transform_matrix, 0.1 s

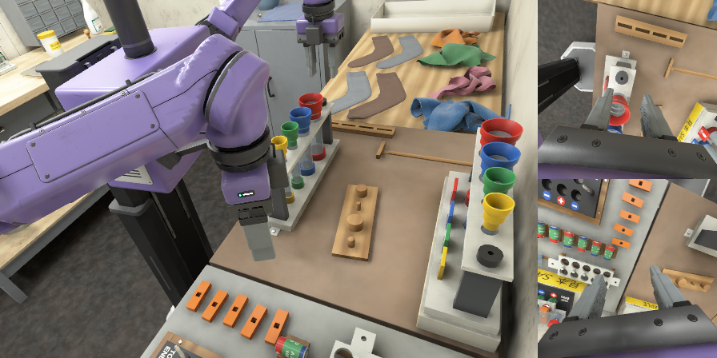R 411 -314 235, 0 0 -100, -38 93 0, 67. L 386 193 232, 0 0 -100, 99 -13 0, 43. Base. Camera 579 -599 583, -35 70 -63, 93 32 -16
right matrix: -0.926 -0.378 -0.003 0.411 -0.378 0.926 0.001 -0.314 0.002 0.001 -1.000 0.235; gripper: 0.067
left matrix: 0.134 0.991 0.001 0.386 0.991 -0.134 -0.001 0.193 -0.001 0.001 -1.000 0.232; gripper: 0.043
base: 0.000 0.000 0.000

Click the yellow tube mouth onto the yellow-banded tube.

right matrix: -0.926 -0.377 -0.004 0.411 -0.377 0.926 0.000 -0.314 0.004 0.001 -1.000 0.234
left matrix: 0.134 0.991 -0.004 0.400 0.991 -0.134 0.006 0.264 0.005 -0.005 -1.000 0.234
